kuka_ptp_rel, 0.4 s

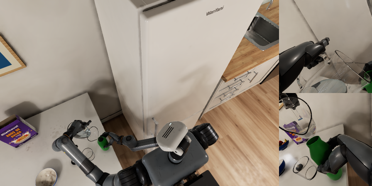R joints 22 -1 -68 66 -49 -22 149, 461 291 865, 6 89 -46, 100 -6 0, 60, tips 17 10 124, 27 86 125, 6 86 124, -16 82 121. L joints 14 27 28 98 84 -89 -45, 563 347 1027, 23 -49 -84, -61 61 -51, 0, tips 67 -95 79, 25 -42 67, 6 -46 59, -14 -46 62. Torso joints 720. Camera -70 216 2217, 49 -23 -84, -47 -88 -4

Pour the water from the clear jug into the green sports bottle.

R: GRIP(45.3)
L: PTP_REL {A1 -1.47, A2 -1.19, A3 -0.84, A4 2.64, A5 -1.64, A6 1.80, A7 -2.31}
